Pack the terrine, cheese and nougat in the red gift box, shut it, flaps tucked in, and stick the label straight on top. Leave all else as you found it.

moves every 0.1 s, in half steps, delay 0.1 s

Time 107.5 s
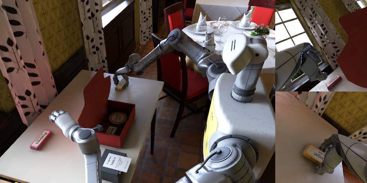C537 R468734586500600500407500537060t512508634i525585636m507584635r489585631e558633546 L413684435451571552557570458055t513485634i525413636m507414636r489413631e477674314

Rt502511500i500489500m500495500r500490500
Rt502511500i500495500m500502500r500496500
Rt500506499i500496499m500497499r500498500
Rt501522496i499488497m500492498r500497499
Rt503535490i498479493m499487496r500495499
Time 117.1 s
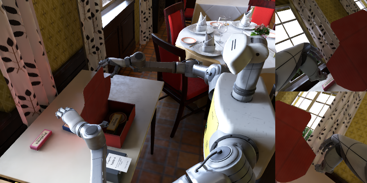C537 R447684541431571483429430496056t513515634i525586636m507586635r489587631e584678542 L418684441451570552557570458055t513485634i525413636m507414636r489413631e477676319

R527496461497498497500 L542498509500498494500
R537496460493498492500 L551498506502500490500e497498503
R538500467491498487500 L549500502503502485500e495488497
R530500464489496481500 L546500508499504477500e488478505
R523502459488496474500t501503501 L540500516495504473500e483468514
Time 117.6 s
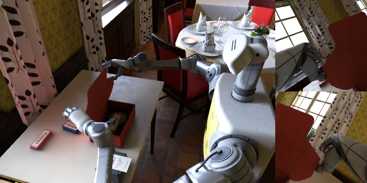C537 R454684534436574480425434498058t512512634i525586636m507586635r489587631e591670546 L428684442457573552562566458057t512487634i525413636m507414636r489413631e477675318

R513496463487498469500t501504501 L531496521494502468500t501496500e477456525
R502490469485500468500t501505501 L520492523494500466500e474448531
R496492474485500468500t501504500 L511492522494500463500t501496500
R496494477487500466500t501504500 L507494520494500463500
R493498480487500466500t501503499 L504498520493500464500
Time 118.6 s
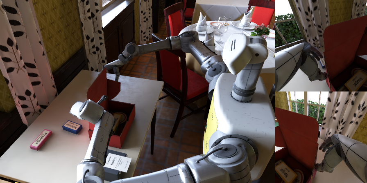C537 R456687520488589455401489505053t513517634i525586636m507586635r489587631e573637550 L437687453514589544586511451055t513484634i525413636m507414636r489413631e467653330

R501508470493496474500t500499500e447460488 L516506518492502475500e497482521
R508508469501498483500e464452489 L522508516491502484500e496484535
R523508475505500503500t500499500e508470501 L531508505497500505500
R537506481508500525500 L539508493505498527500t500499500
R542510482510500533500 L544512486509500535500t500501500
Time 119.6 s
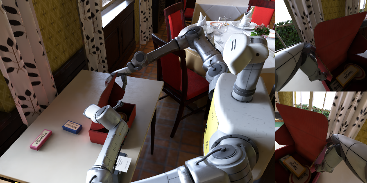C537 R467694510475588460404474501056t513514634i525587636m507586635r489587631e584633551 L451694455500588547582526449055t513485634i525413636m507414636r489413631e470665329

R529528488510500536500 L531528489512500535500
R528530489509500535500 L528530489512500535500
R526532491509500535500i499498499 L526532491512500535500i500502500
R524532495509502535500t500501499 L525532492510500533500e542568490
R516522500506502522500 L516520494507500520500e526540496
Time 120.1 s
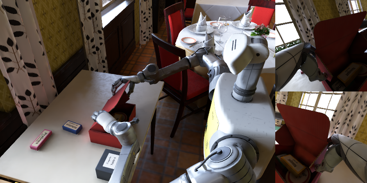C537 R473700508448579467417444496057t513514635i525587635m507586635r489587631e602665547 L457700453473579555568556453056t513486634i525413636m507414636r489413631e480685326

Ri500498500 L507508496504500507500e510516499
Rt500501500
hold
R503498500499500498500t500499500i500500501m499503500r500502500 L500498497
R500494503489496494500t499496500i500504500m499506500r500506500 L494490484
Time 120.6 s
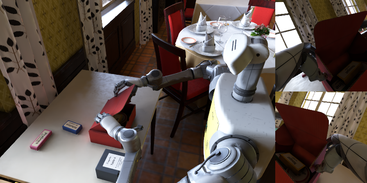C537 R475703508441575470423437496057t513514634i525587635m507586635r489587631e608679541 L459703453466575557563563455056t513486634i525413636m507414636r489413631e483690325

R497490505478492487500t499491500i500509500m500509501r500509500 L487480469t500499500i500502499
R495490504474490485500t498487500i500513500m500510501r500511500 L490462461499498498500
R498494504474490488500t497484499i500513500m500511500r500511500 L502444459496498498500e479452473
R500496503474492491500t498484499m500509500r500509500 L515432463493496495500e471440482
R501498504475492493500 L525426468490494495500e469438495
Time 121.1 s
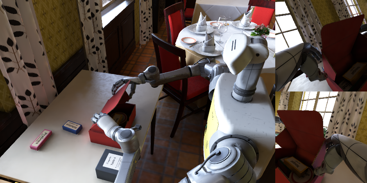C537 R474702509451573452417445501083t510501634i525601636m506599636r489600631e605676543 L457695446466576556564562455055t513485634i525414635m507414636r489413631e481683318

R500500506475492493500t500501500 L529426472489494494500i500499501e469436501
R500498506475492493500t501506501 L529426472489494494500e471434506
R501498504475492493500 L529424472488494492500e471430512
R501500502478494496500 L529424475486494493500e472426519
R500498494484502503500t500501500 L534424487486492493500e470424536
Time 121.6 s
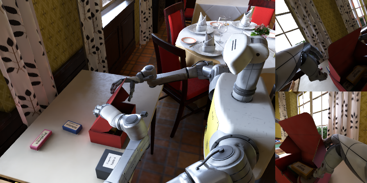C537 R474701510461562432413452507092t510496634i525605635m506604636r489605631e601680541 L464676438469582547570554453055t513485634i525414636m507414636r489413631e473666318

R502496487491508508500 L535428504488492492500e472426556
R506498482495512512500 L536448532485492492500
R504496478495514515500 L533468559485492492500
R503498479493514514500 L526488576485492492500
R503498482496512511500 L520500578486492493500e498474608
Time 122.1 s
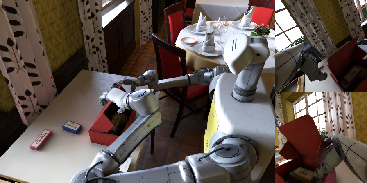C537 R474701507452551429417446517092t510497634i525605635m506605636r489605631e604690535 L473661443472590534577542452055t513485634i525414636m507414636r489413631e466649337

R502496487498506507500 L519506576488494492500e507474603
L519506576488494492500e514482602
Ri501498501 L517508578488492492500e518482598
L517510581488492492500
L517508581488492492500e528470590
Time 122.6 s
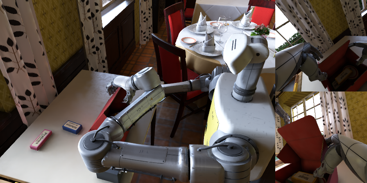C537 R474700505445547431421443523092t510497634i525606635m506605636r489605631e606696531 L477664464478596520584529453055t513485634i525414636m507414636r489413631e468642366

L517508575488494492500e528450579
Ri500498500 L514506562490494495500e528444566
L510502545493496495500e526450549
L506500522497498497500e512470524
hold
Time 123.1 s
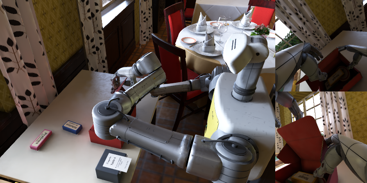C537 R474700505445547430421443523091t510497634i525604636m506605636r489605631e606696531 L481666483484598507588517456055t513485634i525414636m507414636r489413631e476630386

hold
Ri499500500
Rt500502500m500499500r500499500
Rt501505500m500495500r500495500 L506500498e501494502
Rt501508500m500492500r500492500 L512504495e503486503
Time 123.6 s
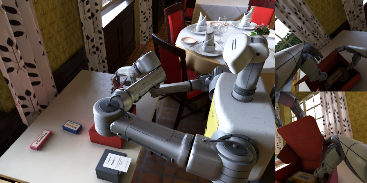C537 R474700505445547431421443523091t510498634i525604635m506605636r489605631e606696531 L481666484484599507588517456055t513485634i525414636m507414636r489413631e476629386

Rt501504500m500496500r500495500 L515506493e503486503
Rt501504500m500501500r500495500 L518508490e503488503
Rt500504500i500497500m500499499r500499500 L524516488e501494502
Rt501518500i500490501m500494499r500498500 L531522487e503490503
Rt502532497i500481501m500489499r500496500 L532530488501500502500e506490510
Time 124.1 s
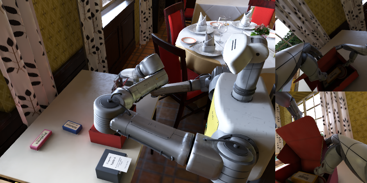C537 R474700505445547431421443523080t511505634i524603636m506600635r489598631e606696531 L485669482484598508588518456055t513485634i525413636m507414636r489413631e476626386

R502496499t503539493i499479500m500488499r500494500 L528536489503500503500e505498509
Rt501527496i499485500m500490499 L522544492502500506500
Rt499515499i499490500m500493500r500496500 L516548494504500507500i500504499
Rt498505501i500494501m500495500r500497500 L509548495505500512500
Rt497501501i500497500m500497500r500498500 L502550496505500512500m500503500
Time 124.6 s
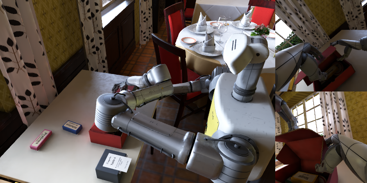C537 R474701505444546431422442524066t513516633i524598636m506598635r489599631e607698530 L491679481479597511587524457056t513485634i525413635m507411635r489413631e477626388

Rt497500501i501500500m500498500 L496550498505500512500i500499500
Rt498500500i501501500r500497500 L490548501508500512500m499503500
Rt498504500 L484546500508500512500i500499501e502526509
Rt499510500i500497500m500496500 L483542502506500510500
Rt499517499i499492500m500495499r501497500 L489524502504500507500
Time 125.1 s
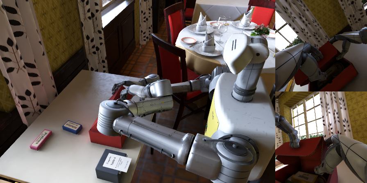C537 R474700505445546431422442523074t512509634i525599636m506598635r488598631e606697530 L489691481466593516583538459054t513485634i525414635m506415635r489413631e478634391

Rt499516499m500494499r501496500 L496510498
Rt499515499i499489500m500490499 Lm500499501
Rt498509500i500492500m500492500r500498500 Lm501498501
Rt498505500i500495500m500495500
R503500500t499502500i500499500m500499500r500499500 L500502500r500499500
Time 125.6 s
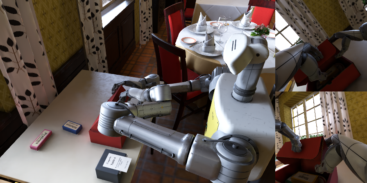C537 R474700505445546431422442523068t512513634i525598636m506598635r489598631e606697531 L487694482463591518582541460054t513485634i525414636m506415635r489413631e479636391

R502500506502496499500t500501500i500501500m500501500r501500500 Lm500497500
R505496512505482490500t500501500r500501500 L503506500500498500500r500498500
R507490518508470482500t500500499i500501500m500501500 L503508500
R510486521510466478500t500499500r500501500
R511484519510464475500t500499500i500501501m500502500r500503500 L500504497502500499500
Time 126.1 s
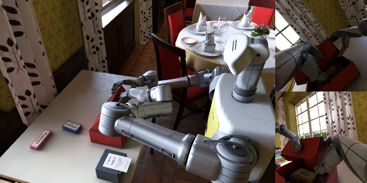C537 R475700506457552426416447512075t512510634i525602635m506601635r489601631e603688537 L488695482462591517582542460055t513485634i525414636m507413635r489412631e479637392

R510482518510462475500t499494501i500504501m500504500r500506500 L505510496503500500500r499500501
R509482516512462477500t498488500i499504501m500507500r500507500 L508516493503500503500
R503484513510462478500t498485500i500509498m500509500r500509500 L506512495m500499501
R496484511510462478500t499491500m500505500r500504500
R494484511510460478500t500498500i500503499m500501500r500501500
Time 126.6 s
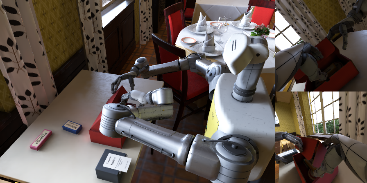C537 R478697511496563423409466477099t510495634i525611635m506611635r489610631e587668546 L489697482461590519581544461055t513485634i525414636m506412635r488412632e480639393

R495486510509462479500i500502499m500498500r500497500 Lr501500500
R497488505508466482500m500497500r500498500 L503506497500500500500
R501492502508470488500 L507514496501500502500
R510504494507480499500 L512524495503500503500m500499500
R518514487508492509500m501497500 L515534495502500506500e510522512
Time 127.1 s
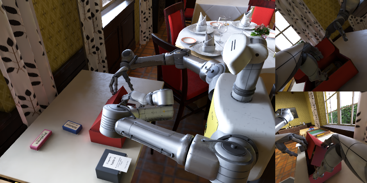C537 R478695514531566432417484446102t509493634i524611635m506612635r489609631e565661545 L490699482460590519581544461055t513485634i525414636m507414636r489413632e480640393

R521524484507498515500i501504499 L516538494504500507500m500498500r500499499e513524515
R520530483506498519500 L513538494504500507500e512530511
R520536483506498522500i501505498m501497501 L509538495504500507500e513530512
R518540484507500520500i500501500 L507538496504500507500e512546505
R517544486508500522500i500499501m500496502 L505538496504500507500m500495501e511560498
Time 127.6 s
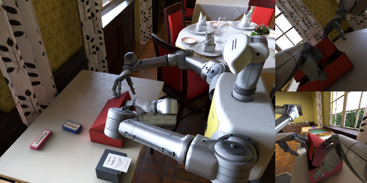C537 R482701512523574437422475442103t509493634i525613635m507611634r489610631e572663546 L494709481454586522577551462054t513485634i525414636m507416635r489413631e483647397

R515544487507498520500i500499500 L505536496504500505500e509564489
R511532491505498512500i500498501m498495502 L500522497m500493501r500499501
Ri500499500m498494502 Lm500492501
Rm498493501r500498501
Ri500499500 L497498500m500491501
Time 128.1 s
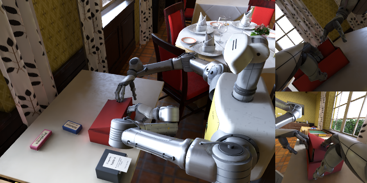C537 R484709511511579440427465441102t509493634i525610636m508613635r489611631e578667546 L495716480451584524575554463053t513485634i525414636m507417635r489413631e485658395

Rm498492501
Rm498492501r499498501 Lm500490500e501534486
Rm498491501r499497501 Le505574466
Lm500490500r500501500e513592460
Rm498490501 Le523594462
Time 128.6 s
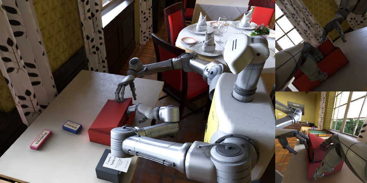C537 R484709510511579440427465441101t509493634i525609636m507612635r489610631e578668545 L495716480451584524576554463054t513485634i525414636m506415635r489412632e486666392

Lm500490501e530592464
Le538590467
Rm498490501 Le546588471
Lm500490501e553584473
Rm498489501r500497500 Le561580476
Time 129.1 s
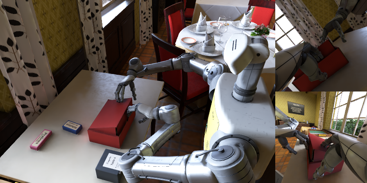C537 R484709510511579440427465441100t509493634i525609636m506611635r488610631e578668546 L495716480452584524576554463055t513485634i525414636m506414635r489413632e495691383

Rm498489500 Lt500499500i500501500m500494501r500501500e567574479
Rm499489500 L500494482t501496500i500505500m500502500r500505500
Rr501497501 L507490459t501493500i500508500m500507500r500508500e495510476
R502508499510498499500 L509490434501498502500t502490501i500510500m500511500r500510500e477502461
R500508500522494504500r500501500 L511492411500496500500t502489500i500511499m500513499r500511500e483512446
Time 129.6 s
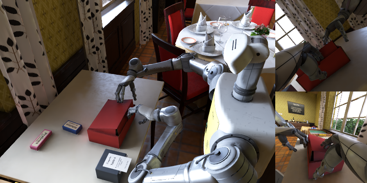C537 R484710510512580441427466440098t509493634i525609636m506606635r489607632e578668545 L496715475451584524576554464045t514480634i525420636m506418636r489419632e505705376

R502510499526492509500m500496501 L510494399499494498500t501491500i500506500m500506500r500506500e489518435
R503514500523494512500m500497501r500502499 L509496397497492500500t501497500i500504500m500505500r500505500e494518431
R504518499516496515500m500498501 L506500397497492500500i500501500m500501500e504524428
R504520499510498518500m499499501r500501500 L504502398499492498500t500493498i499505499m500504499e530544419
R504520499506500516500m499500501 L503502397499492498500t500498500i500501500m500501500e559560409
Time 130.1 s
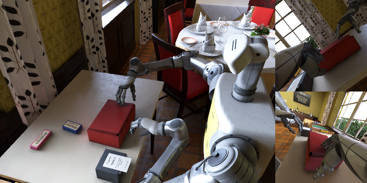C537 R484714511505590457434470431098t509493634i525609636m507606636r489609631e579665546 L498714448451584521578554467026t515471634i525429635m506428635r489429632e502710358

R505516496506502513500m499500500 L500502397498492501500t500495499i500502500m500502500e576560405
R503514497505502512500m499501500 L498506396498492501500t500502500i500498500m500500501e585554400
R502512496504500510500 L495508396498492501500t500502500i500499500e592544399
R500510497502500506500m499501500 L489512396498492501500e585530397
Rm499501500 L486514398498492501500m500500499e557506395
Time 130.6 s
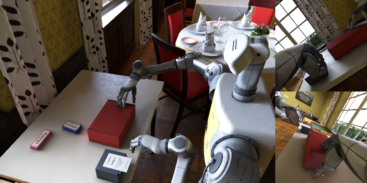C537 R485718512493592460438465429099t509493634i525609636m506607636r489609631e584668546 L498716420450585518580553472023t515469634i525430635m506429636r489429632e522725331

Rm499501500 L487512411500492500500e526490408
Rm499501500 L489510430500494500500e512484429
Rm500501500 L495506457e506488458
Rm500501500
hold
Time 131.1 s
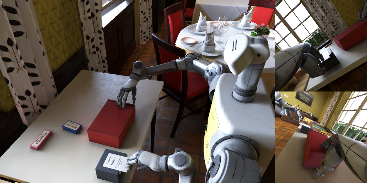C537 R484718512493592461438465430100t509493634i525609636m506609635r489609631e584669546 L495718402450585516581552475023t515469634i525429635m506430635r489429632e531723309

hold
hold
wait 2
L500500497
hold
L502500496
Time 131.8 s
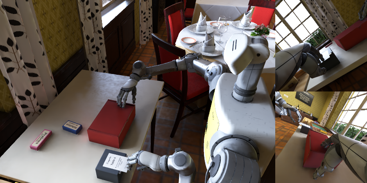C537 R484718512493592460438465430100t509493634i525609636m506610635r489609631e584669546 L495718402450585515581553475023t515469634i525429635m506430635r489429632e531723308

hold
L500500497
Rm500500501 L494500500500500503500
L483500504503500513500
L471500506506500519500
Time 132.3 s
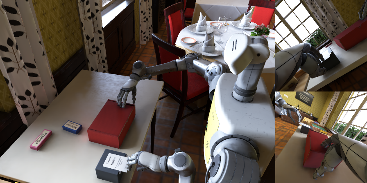C537 R484718512493592460438465430100t509493634i525609636m506610635r489609631e584669546 L495719402449585515581553475023t515469634i525429635m506430635r489429632e531723308

L468502506507500518500
L471502506506500513500e481488493
Rm499499500 L477500504e480490501
L481498503e485494505
L490498501500500500500e493498504
